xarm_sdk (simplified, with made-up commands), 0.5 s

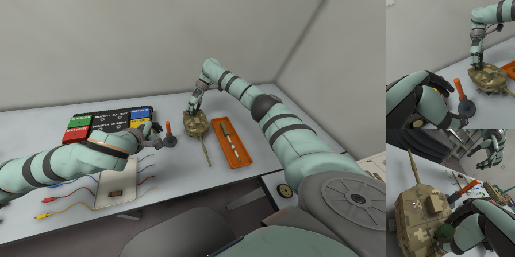R 573 -234 870, 0 0 -100, -41 91 0, 25, tips 13 19 104, 17 56 105, 3 57 105. L 418 -42 951, 2 -46 -89, -99 10 -8, 47, tips 13 -10 104, 17 -69 105, 3 -69 105. Base. Head -22 43. Camera 157 -32 1323, 55 -27 -79, -37 -93 6
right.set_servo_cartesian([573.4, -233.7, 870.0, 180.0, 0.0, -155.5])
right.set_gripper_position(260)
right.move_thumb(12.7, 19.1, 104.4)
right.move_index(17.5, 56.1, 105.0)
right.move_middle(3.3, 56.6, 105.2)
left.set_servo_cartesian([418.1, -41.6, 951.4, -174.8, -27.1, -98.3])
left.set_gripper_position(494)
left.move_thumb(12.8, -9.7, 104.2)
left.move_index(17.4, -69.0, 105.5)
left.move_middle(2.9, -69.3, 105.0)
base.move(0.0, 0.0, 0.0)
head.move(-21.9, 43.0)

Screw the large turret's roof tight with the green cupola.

right.set_servo_cartesian([573.9, -233.8, 864.1, 180.0, 0.0, -155.6])
right.set_gripper_position(101)
right.move_thumb(13.8, 35.9, 100.3)
right.move_index(17.7, 46.3, 102.1)
right.move_middle(3.6, 50.8, 103.2)
left.set_gripper_position(495)
left.move_thumb(12.7, -9.2, 104.2)
left.move_index(17.4, -68.3, 105.5)
left.move_middle(2.9, -68.5, 105.0)
